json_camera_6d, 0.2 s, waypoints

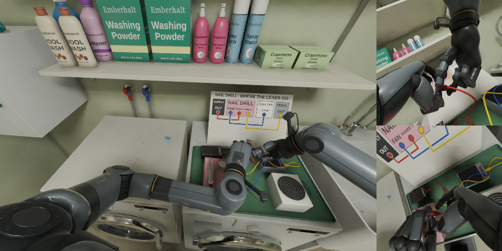R 241 115 551, -88 39 28, 38 23 89, 17, tips 17 23 123, 26 70 125, 6 44 75, -13 41 67. L 222 99 568, 36 5 93, -18 98 2, 0, tips 16 -33 107, 25 -54 109, 6 -45 63, -14 -43 56. Base. Camera 628, 0 -75 -66
{"right": {"position": [0.241, 0.115, 0.551], "rotation": [-0.288, -0.890, 0.354, 0.384, 0.231, 0.894], "gripper": 0.017, "thumb": [0.017, 0.023, 0.123], "index": [0.026, 0.070, 0.125], "middle": [0.006, 0.044, 0.075], "ring": [-0.013, 0.041, 0.067]}, "left": {"position": [0.222, 0.099, 0.568], "rotation": [0.916, 0.177, -0.359, -0.183, 0.983, 0.019], "gripper": 0.000, "thumb": [0.016, -0.033, 0.107], "index": [0.025, -0.054, 0.109], "middle": [0.006, -0.045, 0.063], "ring": [-0.014, -0.043, 0.056]}, "base": [0.000, 0.000, 0.000]}

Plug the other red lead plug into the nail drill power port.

{"right": {"position": [0.241, 0.115, 0.551], "rotation": [-0.288, -0.890, 0.353, 0.384, 0.230, 0.894], "gripper": 0.006, "thumb": [0.021, 0.032, 0.124], "index": [0.025, 0.062, 0.124], "middle": [0.006, 0.044, 0.074], "ring": [-0.013, 0.040, 0.066]}, "left": {"position": [0.222, 0.099, 0.568], "rotation": [0.916, 0.177, -0.359, -0.183, 0.983, 0.019], "gripper": 0.000, "thumb": [0.018, -0.039, 0.105], "index": [0.025, -0.048, 0.106], "middle": [0.006, -0.045, 0.063], "ring": [-0.013, -0.043, 0.056]}, "base": [0.000, 0.000, 0.000]}
